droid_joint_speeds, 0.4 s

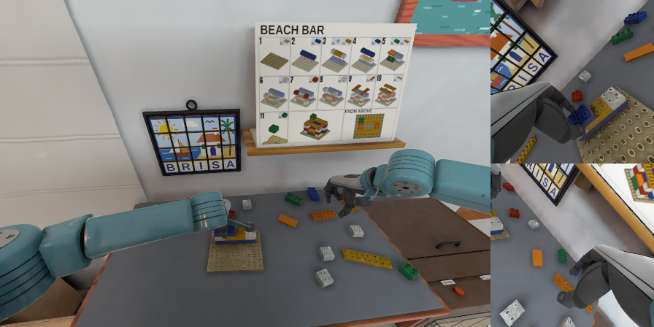R joints 113 90 -110 128 60 -58 47, 444 -377 153, 0 0 -100, 100 0 0, 25, tips 15 19 124, 15 75 125, 6 43 74. L joints 85 8 -93 93 40 -76 78, 516 -59 77, 0 0 -100, -97 24 0, 15, tips 15 -25 124, 16 -66 125, 7 -45 63. Torso joints 274. Base. Head -16 34. Camera 166 -24 548, 80 -23 -56, -28 -96 0

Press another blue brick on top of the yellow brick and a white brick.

[0.01, 0.01, 0.01, 0.01, 0.00, -0.01, 0.00, 0.73, 0.000, 0.000, 0.000, 0.000, 0.000, 0.000, 0.000, 0.000, 0.000, 0.07, 0.02, 0.00, 0.05, 0.06, -0.03, 0.01, 0.79, 0.000, 0.030, 0.005, -0.003, -0.030, 0.006, 0.000, 0.000, 0.000, -0.002, 0.000, 0.000, 0.000, 0.00, 0.00]
